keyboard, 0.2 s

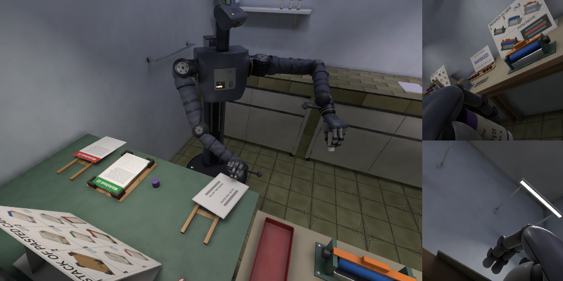R 104 681 600, -43 -3 -90, 1 -100 3, 22, tips 15 28 124, 23 65 126, 7 65 126, -10 40 66, -21 39 59. L 550 563 711, 4 90 -43, -9 44 90, 23, tips 15 -28 124, 24 -66 125, 6 -67 125, -10 -43 56, -22 -42 51. Base. Camera 1506, 0 61 79, 100 -1 0

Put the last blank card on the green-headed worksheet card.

R> x5 thumb -1 4 0 index 0 -5 0 middle 0 -5 0 L> x15
